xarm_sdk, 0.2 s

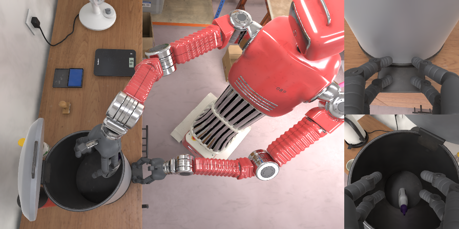R 781 -244 379, 63 -5 -78, -8 -100 0, 62, tips 18 -39 146, 18 39 147, -18 39 147, -18 -39 146. L 702 -154 43, 62 -56 -55, -67 -74 0, 30, tips 18 23 147, 18 -23 147, -18 -23 147, -18 23 147. Camera 731 -63 1065, -31 -15 -94, -67 73 11
right.set_servo_cartesian([781.4, -244.2, 379.3, 179.9, -38.9, -4.8])
right.set_gripper_position(421)
right.move_thumb(18.5, -39.3, 146.4)
right.move_index(18.4, 39.1, 146.5)
right.move_middle(-18.4, 39.1, 146.6)
right.move_ring(-18.4, -39.1, 146.3)
left.set_servo_cartesian([702.1, -153.6, 43.4, -179.9, -56.6, -42.3])
left.set_gripper_position(202)
left.move_thumb(18.4, 23.1, 147.1)
left.move_index(18.4, -22.8, 146.9)
left.move_middle(-18.4, -22.8, 146.6)
left.move_ring(-18.4, 23.1, 146.6)

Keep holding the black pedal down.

right.set_servo_cartesian([743.9, -259.6, 401.0, 181.8, -40.2, -3.9])
right.set_gripper_position(557)
right.move_thumb(18.5, -50.4, 146.4)
right.move_index(18.4, 50.2, 146.5)
right.move_middle(-18.4, 50.1, 146.6)
right.move_ring(-18.4, -50.2, 146.3)
left.set_servo_cartesian([702.1, -152.6, 34.8, -179.9, -55.9, -42.2])
left.set_gripper_position(203)
left.move_thumb(18.4, 23.3, 147.4)
left.move_index(18.4, -23.2, 147.0)
left.move_middle(-18.4, -25.1, 147.6)
left.move_ring(-18.4, 26.2, 148.4)
